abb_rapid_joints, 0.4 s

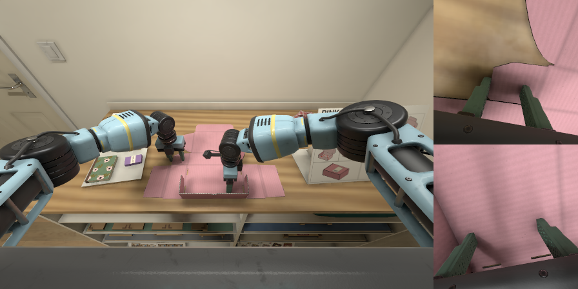R joints 100 13 -117 86 91 -63 -16, 453 -47 15, 0 0 -100, 100 -1 0, 90. L joints 87 26 -94 65 86 -72 40, 562 185 14, 0 -8 -100, 0 -100 8, 45. Torso joints 502. Base. Head 0 46. Camera 113 0 568, 70 0 -72, 0 -100 0
T_ROB_R: MoveAbsJ [100.5,12.7,-117.5,86.2,90.9,-62.5,-15.9], vmax, fine, tool0;
T_ROB_R: g_MoveTo 90.1;
T_ROB_L: MoveAbsJ [87.1,26.0,-94.4,65.3,86.0,-72.2,39.6], vmax, fine, tool0;
T_ROB_L: g_MoveTo 44.8;
Set_torso [501.7];
Set_base [0.0,0.0,0.0];
Set_head [0.1,45.9];

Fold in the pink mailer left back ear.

T_ROB_R: MoveAbsJ [99.7,12.4,-118.1,85.7,90.0,-61.6,-15.7], vmax, fine, tool0;
T_ROB_L: MoveAbsJ [86.4,29.3,-90.4,67.1,90.5,-70.3,35.6], vmax, fine, tool0;
T_ROB_L: g_MoveTo 43.8;
Set_torso [500.4];
